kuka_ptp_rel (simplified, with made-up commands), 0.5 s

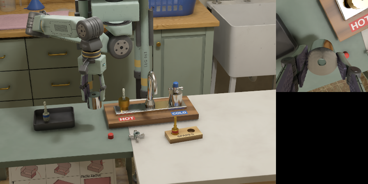R joints 74 111 -73 107 -65 99 63, 644 -116 135, -1 0 -100, 42 91 -1, 49. Torso joints 594. Camera 2087 -123 838, -89 10 -44, 12 99 -2

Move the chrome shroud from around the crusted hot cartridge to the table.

PTP_REL {A1 1.06, A2 -3.90, A3 -8.26, A4 4.34, A5 -6.23, A6 -7.50, A7 9.63}
GRIP(39.5)
